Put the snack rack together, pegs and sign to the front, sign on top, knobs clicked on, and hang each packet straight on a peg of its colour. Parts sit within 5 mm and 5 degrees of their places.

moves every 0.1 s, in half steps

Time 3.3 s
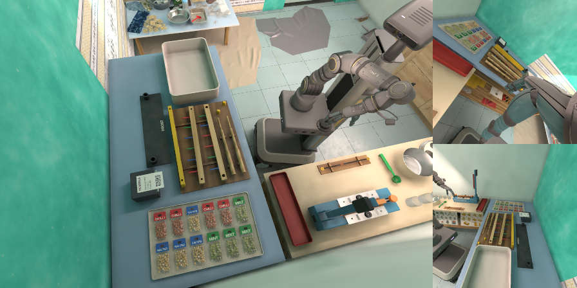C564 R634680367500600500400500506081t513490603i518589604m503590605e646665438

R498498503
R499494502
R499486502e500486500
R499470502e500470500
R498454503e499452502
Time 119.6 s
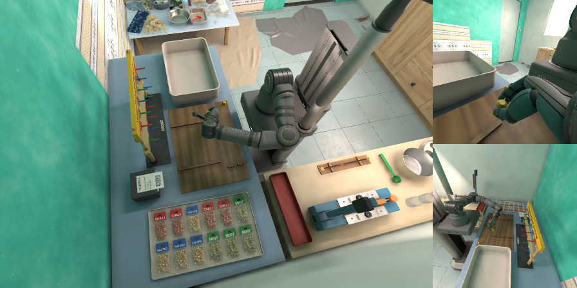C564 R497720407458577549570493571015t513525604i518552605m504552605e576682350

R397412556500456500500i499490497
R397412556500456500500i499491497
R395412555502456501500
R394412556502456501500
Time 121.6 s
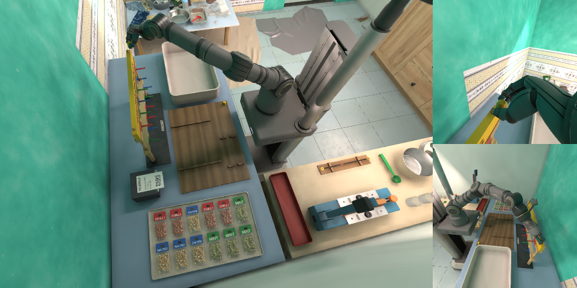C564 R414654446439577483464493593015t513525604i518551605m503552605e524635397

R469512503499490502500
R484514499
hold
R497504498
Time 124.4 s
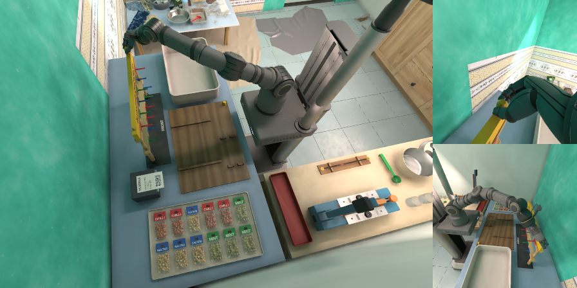C564 R410662446443580481461494592014t514525604i518551605m503552605e520640401

R497518501t501522491i499486494m500491496
R497514501t501525490i499485494
R497508501t501526489i498484493m501490496
R497498501
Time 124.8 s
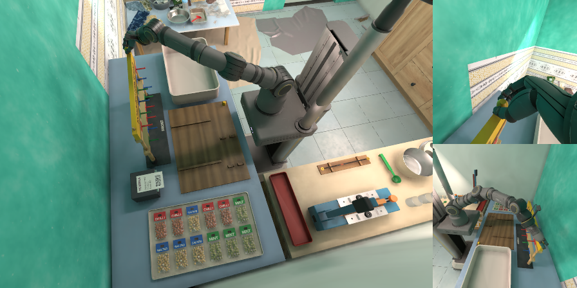C564 R410662446443580481461494592013t515526604i518550605m503552605e520640401

R496490502
R497488501
R499488502
R500488500t501523491i501486495m500491497
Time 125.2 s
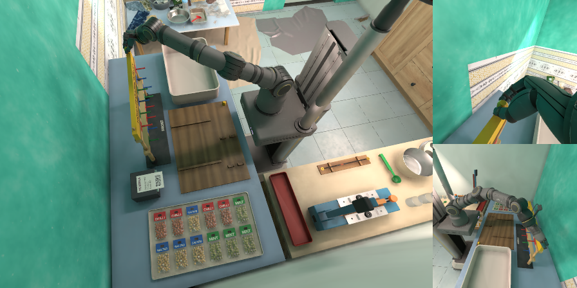C564 R410661446444580481461494592013t513525604i516551605m504552605e520640402

Rt502526489i501484494m500490496
hold
Ri500484493
hold
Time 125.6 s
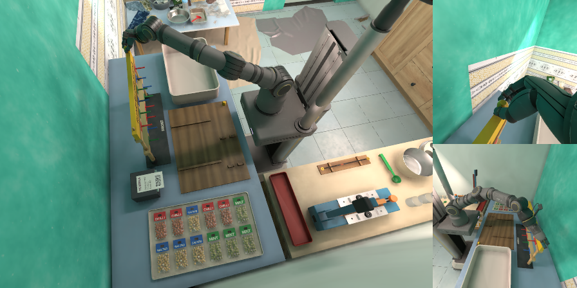C564 R410660445444580481461494592013t513526604i518550605m503552605e520640402

hold
R502498501
R502500501
R502504501
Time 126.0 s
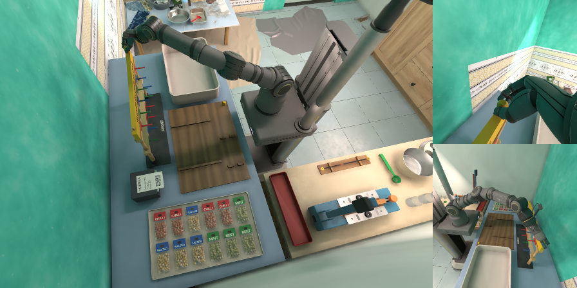C564 R410661446444580481461494592013t513526604i519550605m503552605e520640402

Rt501519493i498489496m501491497
R500502500t500507498i499496499m500497499
R500500500t500499500i500501500m500501500
Rt500499500m500501500
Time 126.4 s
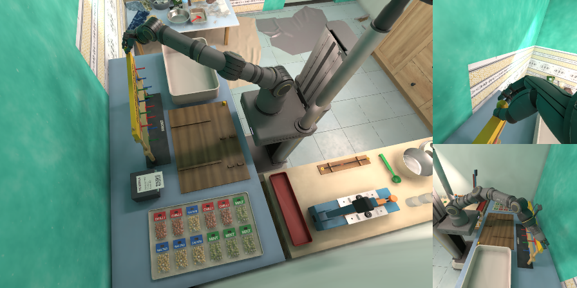C564 R410661446443580481461494592017t512524605i519552606m502554606e520640402

Rt500499500i501501500m500502500
Rt501499500i500502500m500502500
Rt501496500i500506500m500505500
Rt500491500i499511500m500509500
Rt500493500m501507500
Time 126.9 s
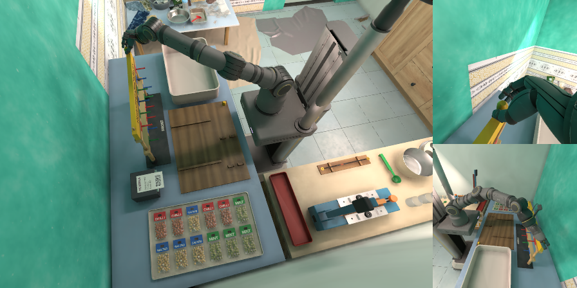C564 R410661445443580481461494592027t513519605i519558606m502559606e520640402

hold
Ri499502500
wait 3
R505490503
R514482505
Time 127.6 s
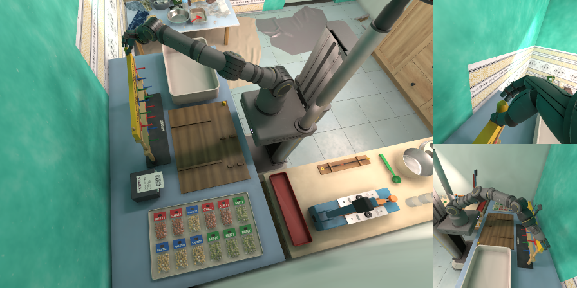C564 R410661446443580481461494592036t513515605i518564606m503563606e520640402

R528474505500504500500
R547480503500512500500t500498500i500502500m500502500
R571506495500524500500e540482423
R591540487502538501500
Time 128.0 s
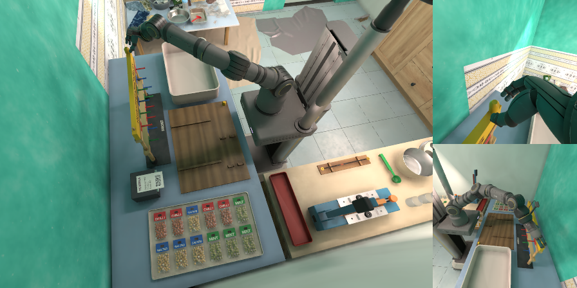C564 R416658446442580484466494594038t513514605i518565606m503565606e524636396

R607566481502548501500
R617578478502552501500
R619582477502554501500
R619582477502556501500
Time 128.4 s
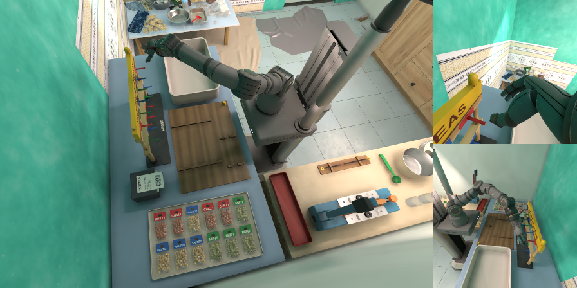C564 R433670443440580500491494599039t513513605i518565606m503565606e533640377

R618584479502556501500
R618584479502556501500
R618584479502556501500
R617584478502556501500
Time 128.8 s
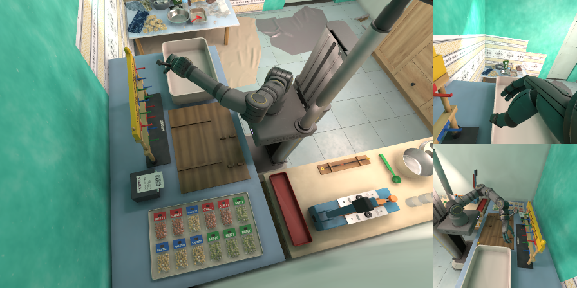C564 R452683440441579518521494597039t513513605i518565606m503565606e541653362

R617584478503556499500
R616586479503556499500e550592459
R616586479503556499500e549588468
R616588479502556501500
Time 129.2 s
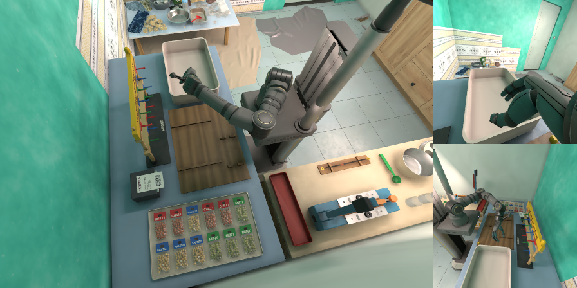C564 R471697437449578536549493587039t513513605i518565606m503565606e550667355

R616586479502556501500
R616588479502556501500
R614586481500556500500
R613586480500556500500
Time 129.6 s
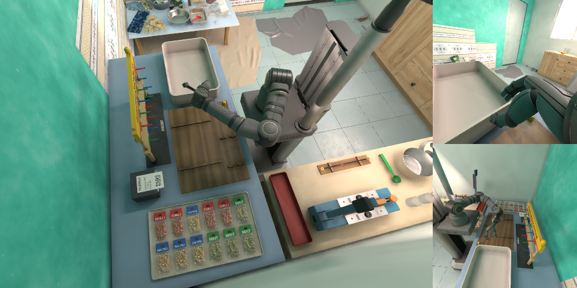C564 R490711434461577550573493568039t513513605i518565606m503565606e558677352

R613586480500556500500
R613588480501556498500e534536496
R612586482501556498500e527532499
R604580482500552500500e522524500
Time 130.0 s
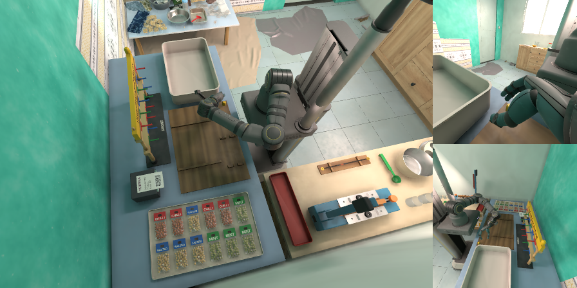C564 R509724431477577560590493543039t513513605i518565606m503565606e564683351

R584564487500542500500e514516500
R560546490500530500500
R535526495500518500500
hold
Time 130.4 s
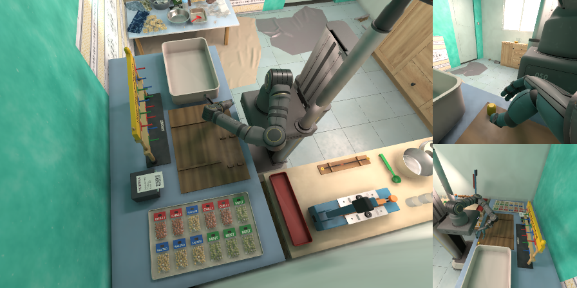C564 R521733429489576564597494525039t513513605i518565606m503565606e566685351

hold
R502502501498502499500
hold
hold
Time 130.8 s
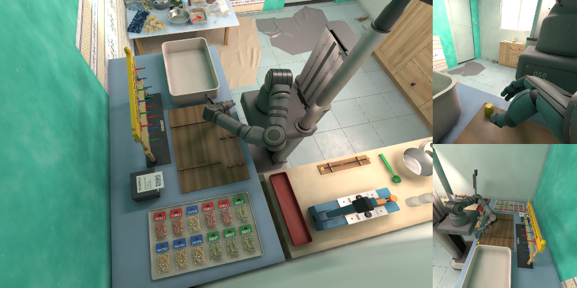C564 R522733429490576564597494523039t513513605i518565606m503565606e566685351

hold
R498506511t500502500i500499500m500499500
R498514518i500498500
R497526529501500498500
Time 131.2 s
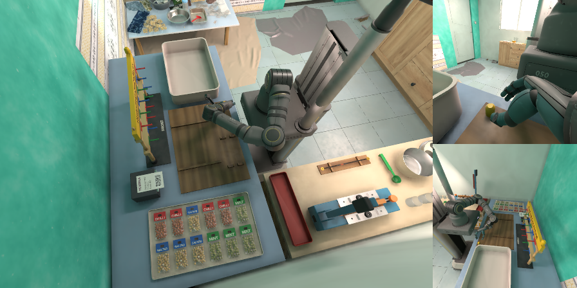C564 R522735431490577564597493523037t513515605i518564606m503564606e565685351

R496532534
R496532534
R497530529
R497522522
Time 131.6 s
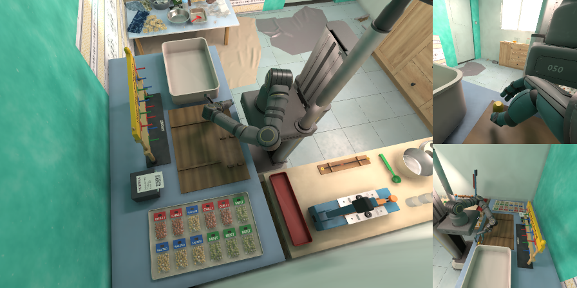C564 R521740436491576564597493523036t513515605i518564606m503564606e562688353

R497516515
hold
hold
hold
Rt500503500i500496500m500496500
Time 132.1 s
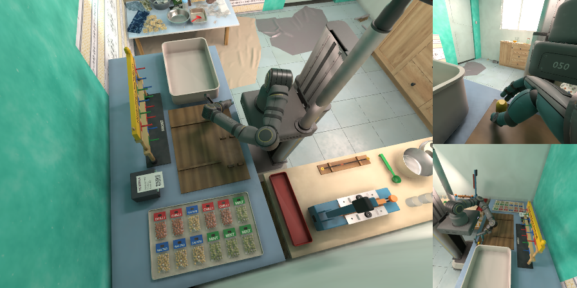C564 R521741437491576564597493523036t513515605i518564606m503564606e560689353

Rt500505500i500494500m500494500
Ri500494500m500494500
Rt500504500i500494500m500494500
Rt500504500i500494500m500494500
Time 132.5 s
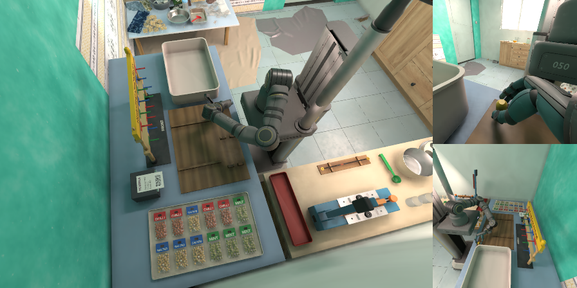C564 R521741437490576564597493523025t513520605i518557606m503557606e560689353

Rt500504500i500494500m500494500
Rt500505500i500494500m500494500
Rt500502500i500493500m500494500
Rt500504499i500497499m500498499
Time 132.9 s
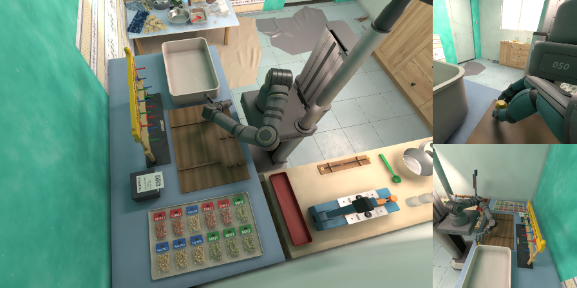C564 R521741437491576564597493523017t513522605i518551606m503552606e560689353

Rt500511497i500494497m500497498
Rt501518495i499491496m500496497
Rt501518494i499490496m500495497
Ri499489496m500493497
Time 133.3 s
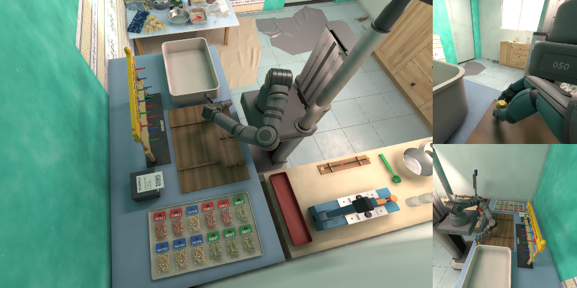C564 R521741437490576564597493523015t513524604i518550605m503551605e560689353

hold
hold
R499486502
R497468501500498500500
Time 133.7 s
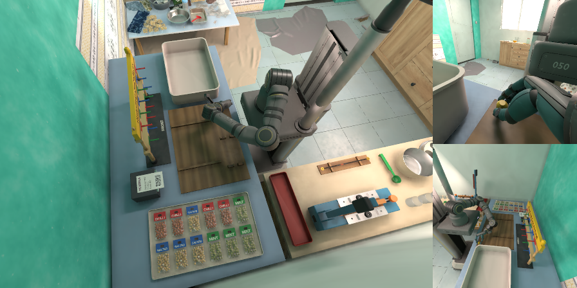C564 R521741437490576564597493523014t513524604i517550605m503551605e560689353

R490444490500492500500e517482492
R477426477500482500500e532476488
R457418456500468500500e545474487
R440418440500456500500
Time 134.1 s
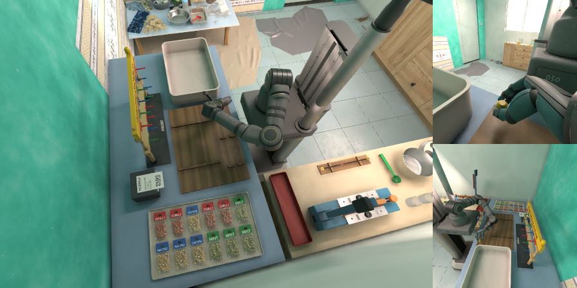C564 R518731434485576563595493531014t513524604i517550605m503551605e564685352

R427420426500448500500
R421420420500444500500
R420420419500442500500
R419420421500440500500
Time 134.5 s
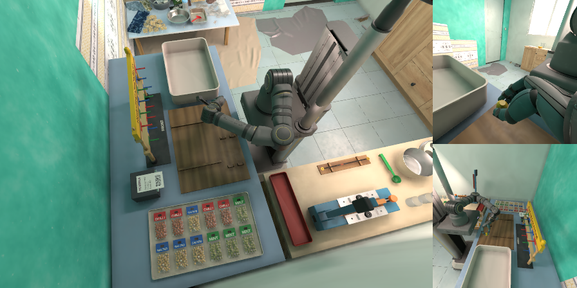C564 R505718421467577555582493557014t513524604i517550605m503551605e573680350

R419420421501440498500
R419420421502440501500
R419420421502442501500e517474500
R417420422502442501500
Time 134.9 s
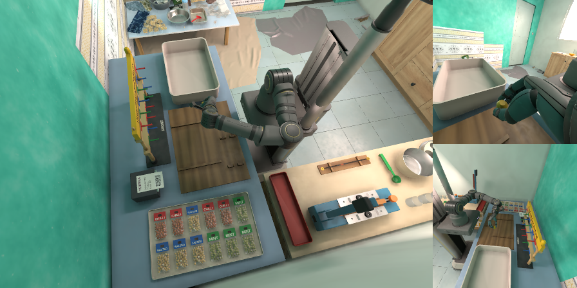C564 R492705407451577542559493581014t513524604i517550605m503551605e578675350

R417420422500442500500
R416422421500440500500
R417422422500440500500
R416420424500440500500
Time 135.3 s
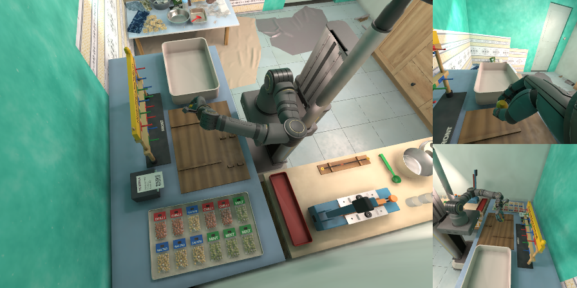C564 R478693394441577524529492595014t513524604i517550605m503551605e578668350

R416420424499442502500
R415420423499442502500
R415420423499442502500
R415420423499440502500
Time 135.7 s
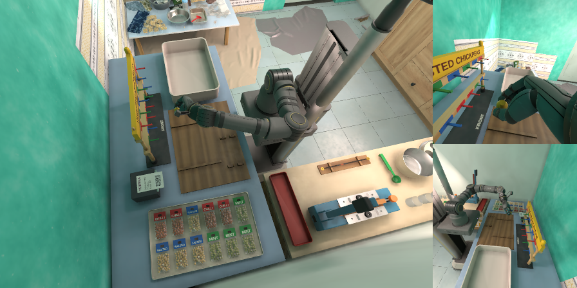C564 R465680380436577504498493600014t513524604i517550605m503551605e575659351

R415420423499440502500
R414420424499440502500
R412420423500440500500t500517495
R412420423500440500500e441436537
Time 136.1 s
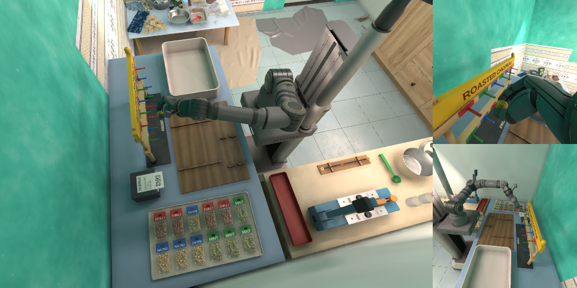C564 R451667367438577483465493594014t513524604i517550605m503551605e569647355

R412422423500440500500
R415426425499444502500
R426448435499454502500
R440476450497466501500
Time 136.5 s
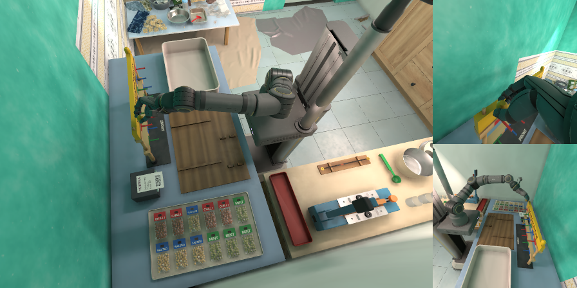C564 R438655354446577466439492579014t512523604i517550605m503551605e557639362

R460502466497478501500
R476516481
R488516492
hold
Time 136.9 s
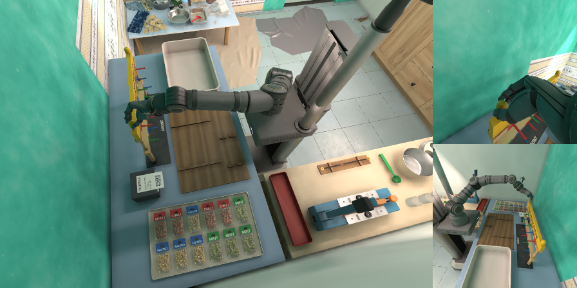C564 R433656349449577460432492573014t512523604i517550605m503551605e552639364

R497506501
hold
hold
hold
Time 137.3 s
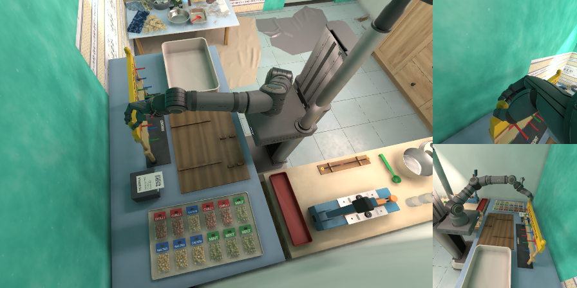C564 R433657349449576460432493573014t512523604i517550605m503551605e552639364

hold
R499502502501500496500
R497506501503502492500
R496508499503502492500
R496510499502502494500
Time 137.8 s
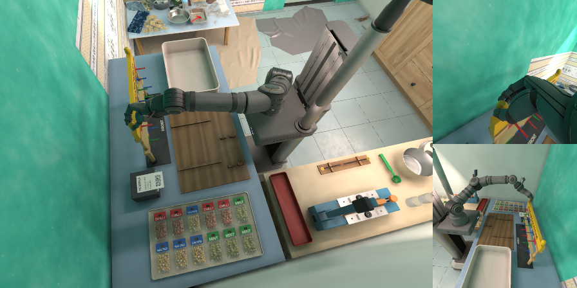C564 R433658348452579461432494573014t512523604i517550605m503551605e551639364

R496510502
R498510503501500498500
hold
R499504502
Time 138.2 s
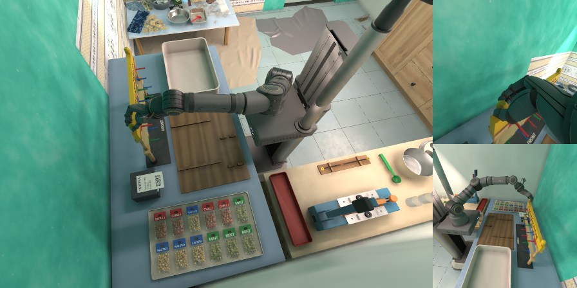C564 R432660348452579462432494573014t512523604i517550605m503551605e550640364

hold
hold
R501500503
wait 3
R499502502t502520493i499487495m501493497
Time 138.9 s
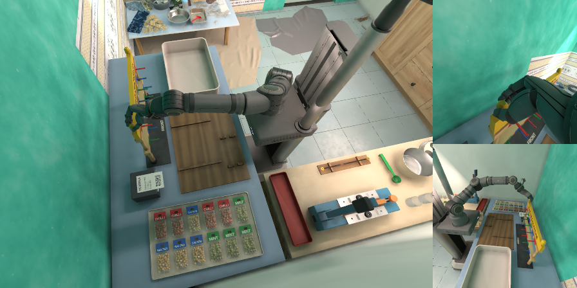C564 R433660348452579462432494573014t512523604i517550605m503551605e550640364

R499506502t503526490i499483493m501491496
R499512502t503527489m501490496
R499516502t502524491i500485494m501491497
R501518503t502519494i501488496m501493498
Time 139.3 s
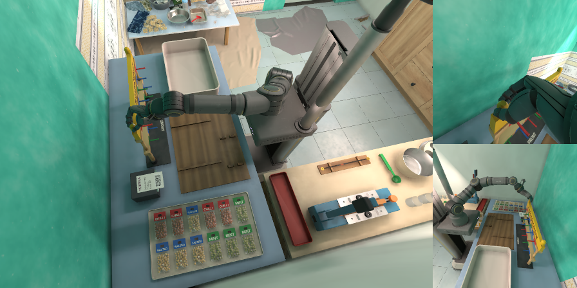C564 R433661348452579462432494573013t512524604i516549605m503551605e550641363

R501518503m501492497
R499518502t501522492i500486494
R497518501t501525491i499484493m500491496
R497512501t501527489i499483492m500490496
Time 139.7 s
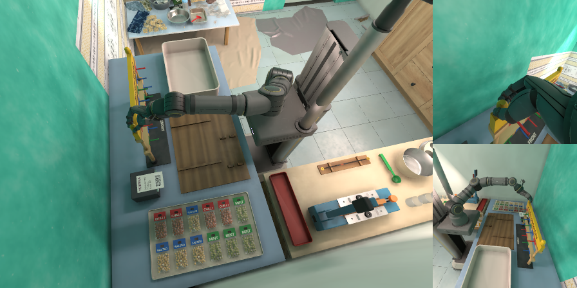C564 R433662349452579462432494573013t514524604i518549605m504551605e551641363

R496506499
R496496499
R497488501i495486494
R499486502
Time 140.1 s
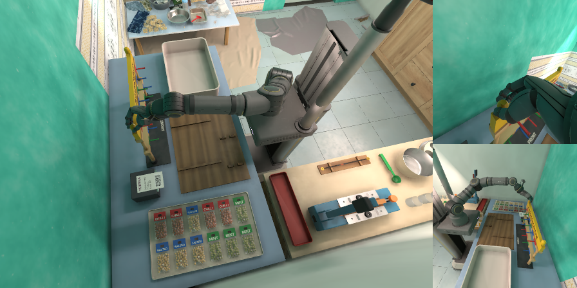C564 R433662348452579462432494573011t513525604i520546604m503552605e550641363

R499486502m501488495
R499488502t503519494i500494498m501489496
Rt505520493i502493497m502488495
Rt505522492i501489495
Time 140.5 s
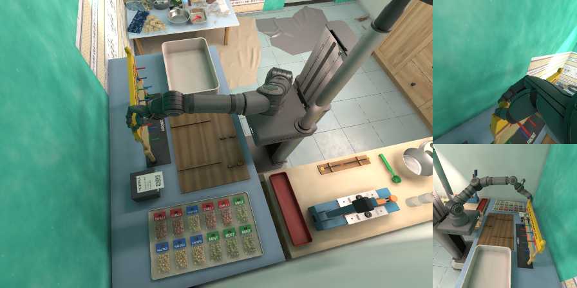C564 R432661348453579462432494573008t511527604i517544604m503552606e550640364

Rt504523490i500488494m501487494
R501498503t503516493i500489495m500494498
Rt503515493i500488495
hold
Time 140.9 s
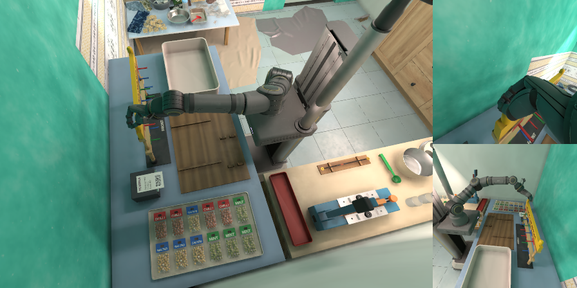C564 R433660348452579462432494573000t512537601i517542603m504542603e550640364

Rt501496504i501501502m499505503
Rt501496504i499501502
Rt501499503
Rt501502500i499498499m500499500
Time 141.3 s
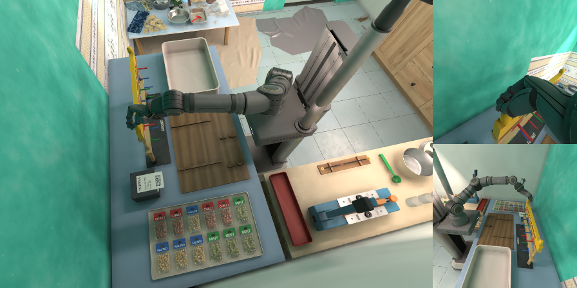C564 R433660348452579462432494573000t513534605i518543606m503547606e550640364

Rt500504499i499496499m500497499
R499494502m500497499
R499482502
R501468503t501509497i499492497m500497499
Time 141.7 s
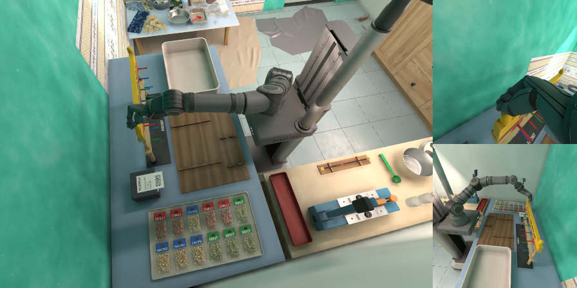C564 R433659348452579462432494573000t512535604i518542606m503544605e550640364

R501458503t502515494i499489495m500495498
R499458504t503518492i499487494m500494497
R498470503t504519491i498487494m501494498
Rt505521490i499485493m501493497
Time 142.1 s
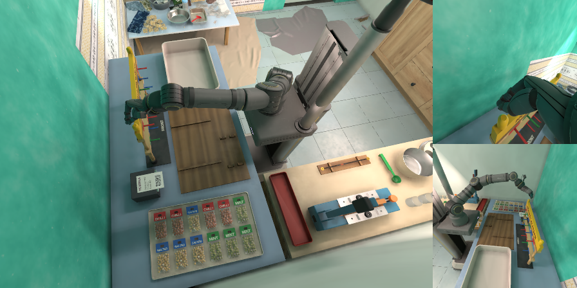C564 R433653348452579462432494573000t510539603i517540605m504543605e549638366

Rt506523488i499483491m501492496
hold
Rt505518491i499489494m500493496
Rt503509496i500495498m499496498
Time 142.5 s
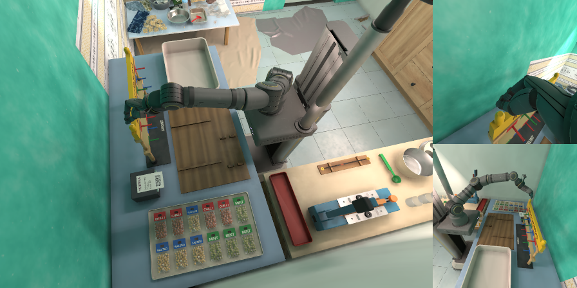C564 R433653348452579462432494573000t510540603i517538604m503543605e548638366

Rt502501499i501501500m499499500
Rt501499500i501501501m500500501 B500502500
Rt501499500i500502500 B500511500
Rm500499500 B500500500
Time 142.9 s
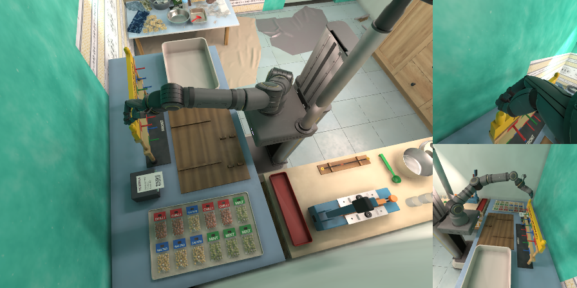C564 R433652347452579462432494573000t510537603i519541605m503544606e549638365

Rt501502499i500499500m500499499
Ri500499500
hold
hold
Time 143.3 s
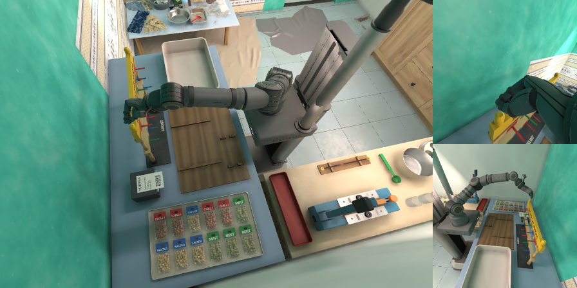C564 R433653348452579462432494573000t511538603i519541605m502543605e548638366

Rm501499500
hold
hold
Rm500498499
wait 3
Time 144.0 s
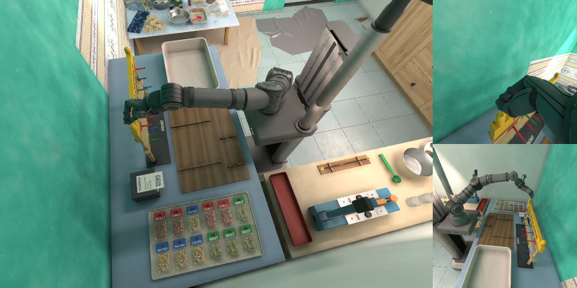C564 R433653348452579462432494573000t511538603i519541605m503543605e548638366

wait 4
Rt501498501i500502501m500502500
Rt501488501i501511502m500511500
Rt501479501i500520501m500515500
Rt500480500i501518500m501517500
Rt500487500i499514499
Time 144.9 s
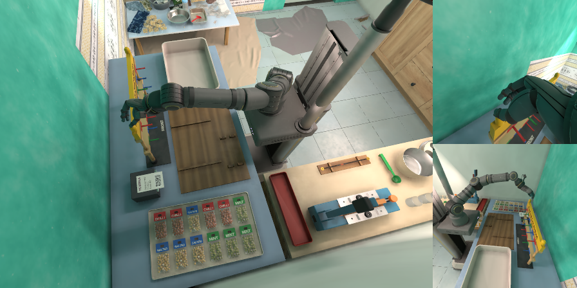C564 R433653348452579462432494573024t512521604i520557606m503557605e548638366

hold
Ri498503500
Rt501499501i498500500
hold
hold
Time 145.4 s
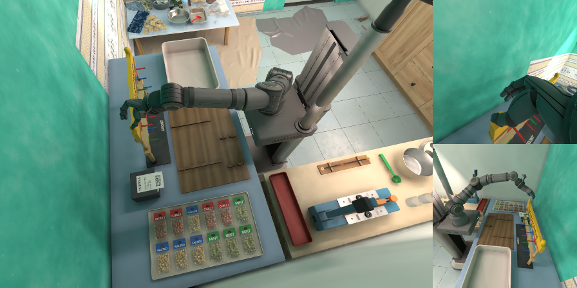C564 R433653348452579462432494573036t512515605i518563606m504563605e548638366

R501504503
R501512503499500502500
R502524504497500505500
R505536503496498507500
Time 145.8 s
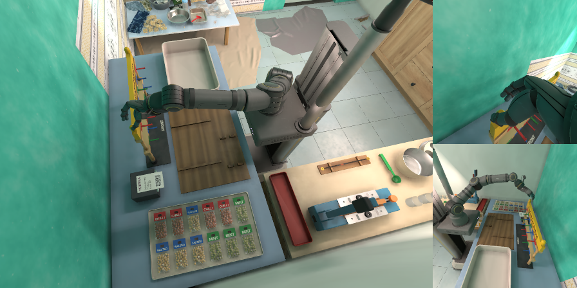C564 R433655348451578461432494573036t512515605i517563606m504563605e549638365

R504540505496498507500
R503538502
R501530503
R499522502
